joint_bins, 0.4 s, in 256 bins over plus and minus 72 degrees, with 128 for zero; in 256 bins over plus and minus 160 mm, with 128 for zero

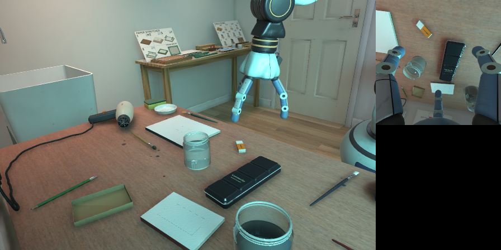R joints 29 4 96 3 61 -95, 428 -226 166, 7 -12 -99, 41 91 -8, 142, tips 0 -79 147, 69 40 146, -69 39 146. Torso joints 61. Base. Camera 964 163 409, -58 -71 -39, -76 65 -7

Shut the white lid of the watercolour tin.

done
